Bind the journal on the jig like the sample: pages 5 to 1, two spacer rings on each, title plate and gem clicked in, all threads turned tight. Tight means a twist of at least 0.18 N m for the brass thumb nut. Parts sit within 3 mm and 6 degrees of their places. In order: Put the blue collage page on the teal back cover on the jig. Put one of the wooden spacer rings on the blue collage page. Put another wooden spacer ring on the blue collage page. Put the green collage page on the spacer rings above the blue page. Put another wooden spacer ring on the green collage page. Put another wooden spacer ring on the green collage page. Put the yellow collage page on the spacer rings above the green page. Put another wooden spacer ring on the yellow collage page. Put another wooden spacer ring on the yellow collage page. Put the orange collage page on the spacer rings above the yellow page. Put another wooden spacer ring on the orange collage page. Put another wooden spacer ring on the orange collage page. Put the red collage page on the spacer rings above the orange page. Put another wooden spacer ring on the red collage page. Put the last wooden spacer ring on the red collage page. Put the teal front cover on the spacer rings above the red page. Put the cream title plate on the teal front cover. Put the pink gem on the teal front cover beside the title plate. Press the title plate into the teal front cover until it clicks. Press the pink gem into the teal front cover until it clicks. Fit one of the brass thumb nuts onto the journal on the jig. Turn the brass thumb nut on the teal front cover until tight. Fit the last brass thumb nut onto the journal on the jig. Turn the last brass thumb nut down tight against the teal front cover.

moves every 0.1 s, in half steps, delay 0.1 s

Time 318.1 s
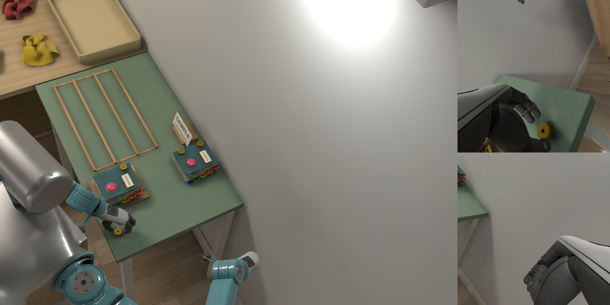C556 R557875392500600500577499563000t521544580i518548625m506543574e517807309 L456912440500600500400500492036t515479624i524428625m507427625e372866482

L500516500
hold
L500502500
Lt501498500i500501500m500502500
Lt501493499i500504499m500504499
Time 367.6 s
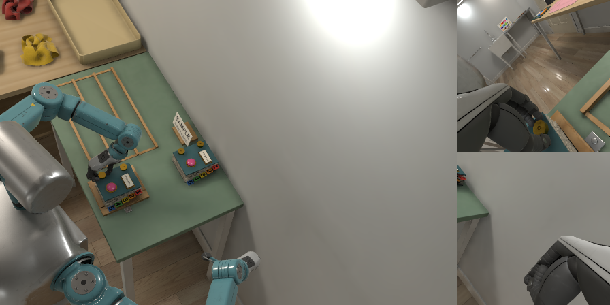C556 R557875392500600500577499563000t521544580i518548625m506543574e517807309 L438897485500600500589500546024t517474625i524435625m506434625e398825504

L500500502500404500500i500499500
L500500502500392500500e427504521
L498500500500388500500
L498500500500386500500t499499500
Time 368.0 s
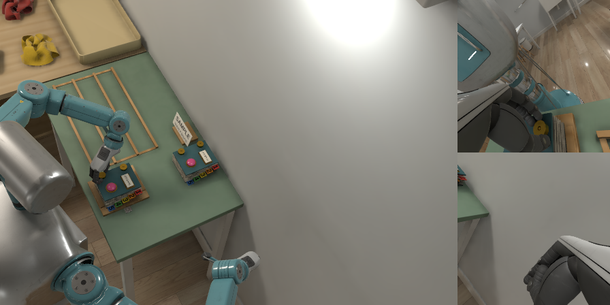C556 R557875392500600500577499564000t521544580i518548625m506543574e517807309 L438896485500600501538499592025t516474625i524434625m506433625e387827507

L498500500500386500500e400494509
L500500502498386500500
L500500500498386498500
L498500500500392498500
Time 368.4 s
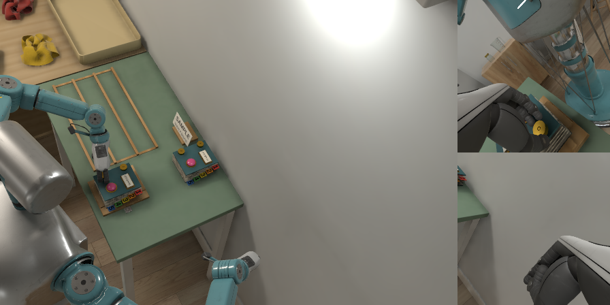C556 R557875392500600500577499563000t521544580i518548625m506543574e517807309 L438896485499600500458499591025t515473625i524434625m506433625e367826509

L498500498500406498500
L500500498500418500500
L501500496498422500500
L501500496498422500500e460528481
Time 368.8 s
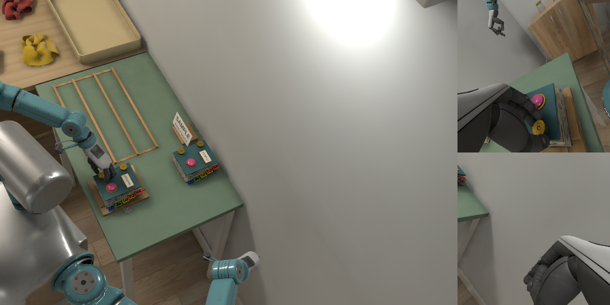C556 R557875392500600500577499563000t521544580i518548625m506543574e517807309 L438896485499600501411499545025t515473625i524434625m506433625e352824508

L500500498500422498500e463552473
L498500500502414500500e474566468
L500500502502402500500
L501500504500392498500
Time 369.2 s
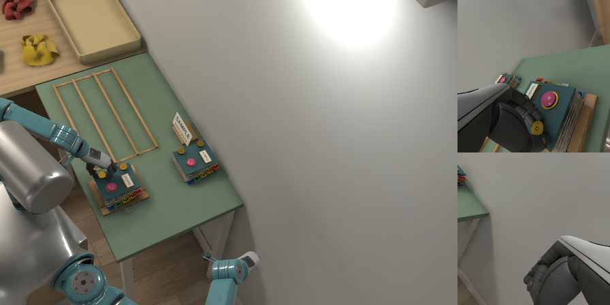C556 R557875392500600500577499564000t521544580i518548625m506543574e517807309 L437896484499600500401499487025t515473625i524434625m506433625e345833503

L504498502502386498500
L502500502502390500500
L502502502502404500500
L502506500502430500500t500494500i500504501m500505500
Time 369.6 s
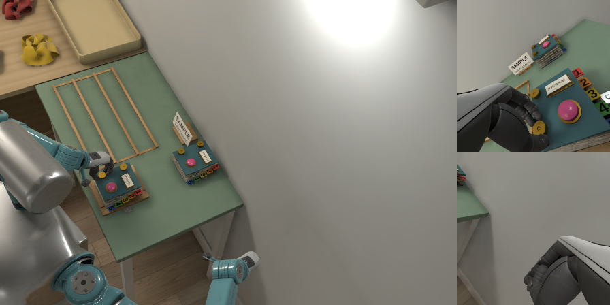C556 R557875392500600500577499563000t521544580i518548625m506543574e517807309 L438896485500600499438500421025t515473625i524434625m506433625e353849497

L500506500502464502500
L500506500t500499500i500505500m500505500
Lt500498499i500503499m500501499
Lt501488497i499505498m500504498
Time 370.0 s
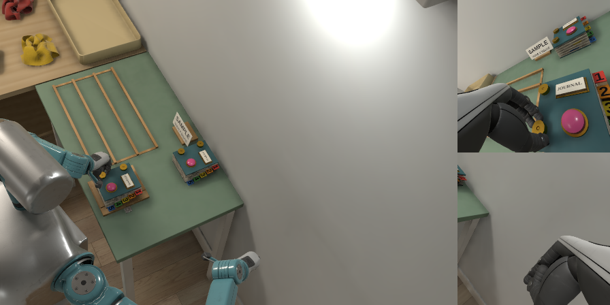C556 R557875392500600500577499563000t521544580i518548625m506543574e517807309 L438897485500600500459500409020t515472625i524437626m506437626e361856492

Lt502478493i498508497m500508496
L500502500500514500500t503472490i498512496m500511495
L500502500500542500500i498512496m500512495
L500502500500572500500e443442533
L500502500500594500500t500475491
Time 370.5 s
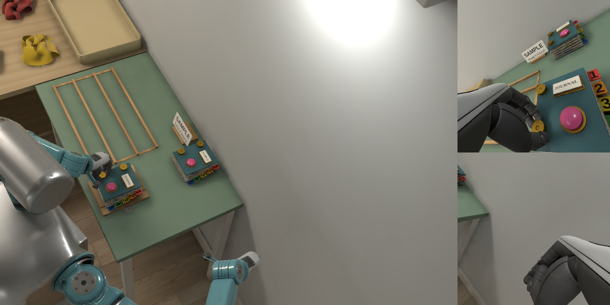C556 R557875392500600500577499564000t521544580i518548625m506543574e517807309 L438897485500600500448500415016t517469624i524438625m507437625e358854494

L500502500498604500500
L500504498498608502500
L500504498498604500500
L500504498498594500500e501442526
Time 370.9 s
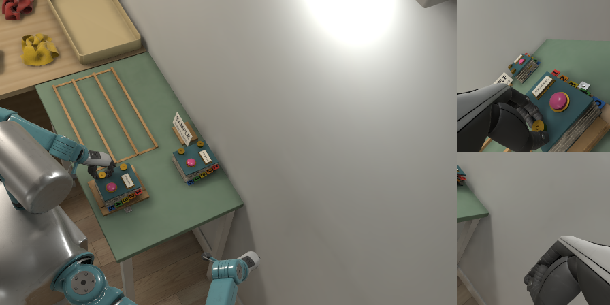C556 R557875392500600500577499563000t521544580i518548625m506543574e517807309 L438897485499600500405499469016t518469624i524438625m507438625e346838501

L500504498498586500500
L500504498500582500500
L500504498500582500500t498475490m499510496
L500504498498582500500
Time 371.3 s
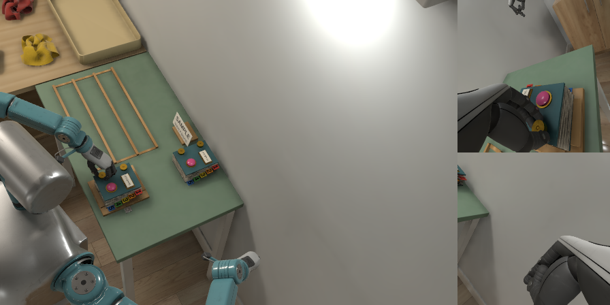C556 R557875392500600500577499563000t521544580i518548625m506543574e517807309 L438897485499600501405499531016t519469624i524438625m507438625e348829505

L500502498498580500500
L501502496498572500500t496475490
L501502494498544500500
L499502494500518502500i498514495m500507497
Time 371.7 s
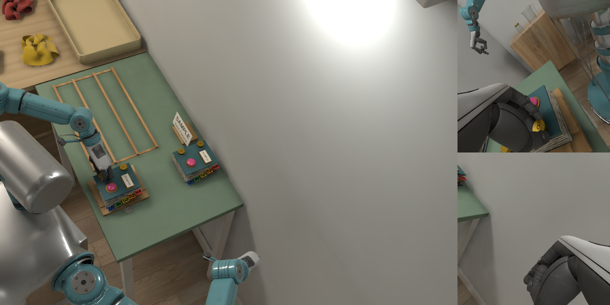C556 R557875392500600500577499563000t521544580i518548625m506543574e517807309 L438897485501600500435500576016t517469624i524436626m506440624e356829507

hold
hold
R496500503
R475502519502496502500
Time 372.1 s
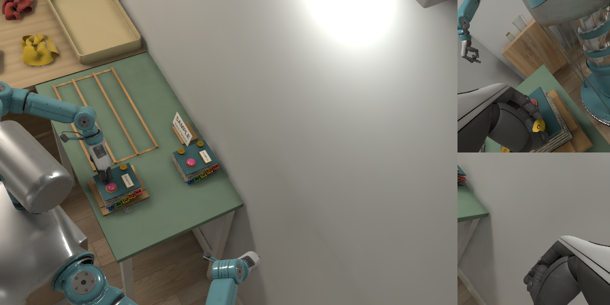C556 R557875392500600500577499564000t521544580i518548625m506543574e517807309 L438897485501600500441500580015t517469624i525437625m506440624e358830507

R451506540502492502500
R430508556504492502500
R419510564503490504500e523498539 Lt497475491
R415510568503490504500e527496554
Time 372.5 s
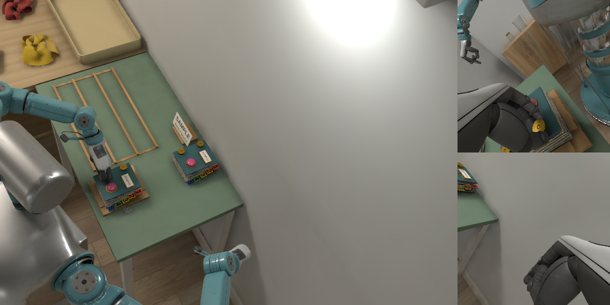C556 R548876400499600502575499567000t521544580i518548625m506543574e519807313 L438897485500600501441500580015t517469624i525437625m506440624e358830507

R416510570503490504500e529498560
R415512568505488505500e526502566
R415512568505488507500e524508568
R415512568505490507500
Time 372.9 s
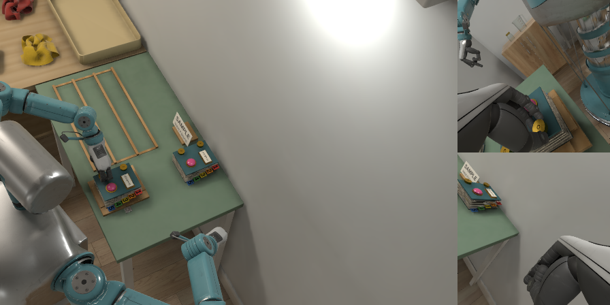C556 R531878414496600504569500572000t521544580i518548625m506543574e525807325 L438897485500600501441500580015t516469624i525437625m506440624e358830508

R415512568503490504500
R417510568503488504500
R417510568503488504500
R417512568505490505500e502518593
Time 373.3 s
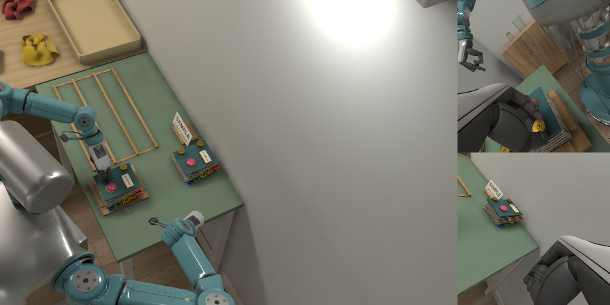C556 R513880429492599506563500577000t521544580i518548625m506543574e529810342 L438897485500600501441500580015t516469624i525437625m506440624e358830507

R415512570505490505500
R416512570503490504500
R417512568503488506500
R417514568503488506500
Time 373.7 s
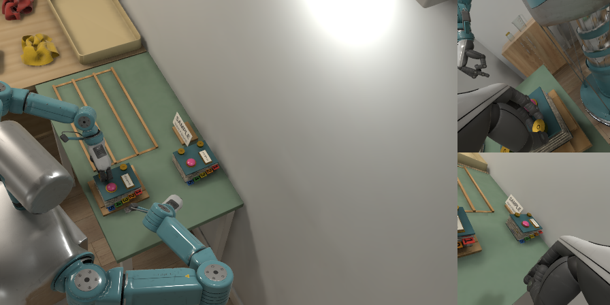C556 R495883444488599508557500582000t521544580i518548625m506543574e528814362 L438897485500600501441500580015t516469624i525437625m506440624e358830508

R415514568503490504500
R415514568505490505500 Lt497475491m500506498
R417516568505490505500 L499502496498502500500
R419516568503490504500e454520579
